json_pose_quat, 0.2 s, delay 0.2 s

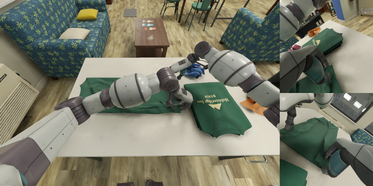R 726 -238 827, -1 5 -100, -4 100 5, 30, tips 21 33 153, 30 83 155, 6 83 154. L 501 -227 832, -1 3 -100, -4 100 3, 30, tips 21 -33 153, 30 -83 155, 6 -83 154. Base. Head 0 55. Camera 193 0 1422, 57 0 -82, 0 -100 0
{"right": {"position": [0.726, -0.238, 0.827], "rotation": [0.003, 0.018, -1.000, -0.023], "gripper": 0.030, "thumb": [0.021, 0.033, 0.153], "index": [0.030, 0.083, 0.155], "middle": [0.006, 0.083, 0.154]}, "left": {"position": [0.501, -0.227, 0.832], "rotation": [0.003, 0.019, -1.000, -0.016], "gripper": 0.030, "thumb": [0.021, -0.033, 0.153], "index": [0.030, -0.083, 0.155], "middle": [0.006, -0.083, 0.154]}, "base": [0.000, 0.000, 0.000], "head": [-0.001, 0.961]}

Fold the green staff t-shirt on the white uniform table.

{"right": {"position": [0.726, -0.238, 0.825]}, "left": {"position": [0.501, -0.227, 0.830]}, "head": [-0.001, 0.959]}
